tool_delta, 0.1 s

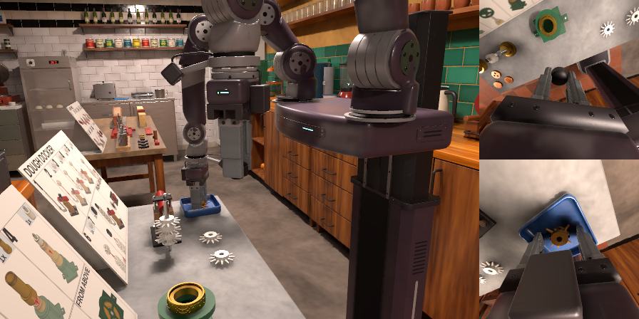R -134 399 996, 0 100 0, 11 0 99, 66. L -7 137 487, 0 100 0, 30 0 95, 31. Base. Camera 420, -1 26 97, 100 3 0

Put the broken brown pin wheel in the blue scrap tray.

R500500497500500500500 L500500500500500500487 B500500500
